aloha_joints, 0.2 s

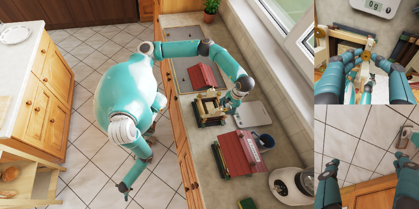R joints 34 1 143 67 164 53 -35, 3 -435 414, 1 0 -100, 0 100 0, 126, tips 0 -75 146, 12 74 147, -12 74 147. L joints 110 34 -72 72 -80 97 2, 522 20 1050, -1 0 -100, 50 -86 -1, 16, tips 0 17 145, 12 -17 147, -12 -16 146. Torso joints 465. Base. Camera 234 -480 1866, -9 49 -86, 98 18 0
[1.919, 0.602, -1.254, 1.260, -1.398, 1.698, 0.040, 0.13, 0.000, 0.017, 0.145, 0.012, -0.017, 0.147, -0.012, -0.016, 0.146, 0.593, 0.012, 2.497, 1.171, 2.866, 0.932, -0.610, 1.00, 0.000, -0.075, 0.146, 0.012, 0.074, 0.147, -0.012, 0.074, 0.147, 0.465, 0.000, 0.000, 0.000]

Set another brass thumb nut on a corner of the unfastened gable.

[1.915, 0.588, -1.259, 1.220, -1.413, 1.688, 0.010, 0.01, 0.000, 0.007, 0.141, 0.012, -0.008, 0.144, -0.012, -0.006, 0.143, 0.593, 0.013, 2.497, 1.170, 2.866, 0.932, -0.610, 1.00, 0.000, -0.075, 0.146, 0.012, 0.074, 0.147, -0.012, 0.074, 0.147, 0.465, 0.000, 0.000, 0.000]
